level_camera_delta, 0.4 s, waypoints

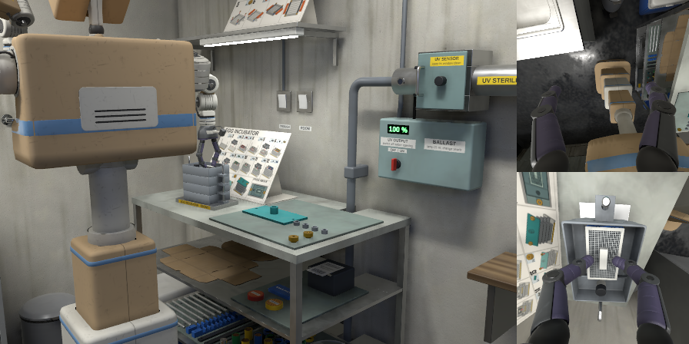R -190 301 1854, 1 100 0, -65 1 -76, 28, tips 0 -22 146, 0 22 147. L -746 60 1551, 0 100 1, 82 0 58, 126, tips 0 75 146, 0 -74 147. Base. Camera 458, 0 18 98, 100 1 0

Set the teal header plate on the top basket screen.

R505465495500500500501t500500500i500500500 L500500499501500500500 B500500500
